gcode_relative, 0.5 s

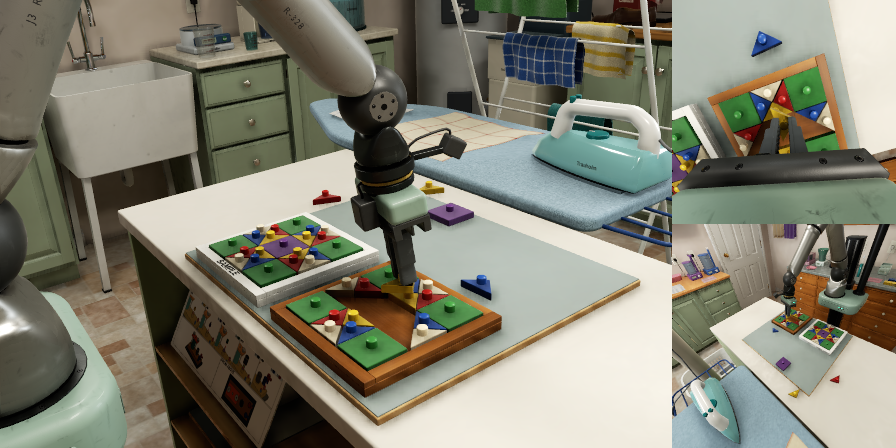R 494 -105 85, 14 -3 -99, -25 -97 0, 12. Base. Camera 35 -686 473, 49 78 -40, 83 -56 -7

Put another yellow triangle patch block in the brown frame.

G91 G1 X-25.9 Y-27.0 Z-6.4 A0.0 B0.0 C0.0 S0.0
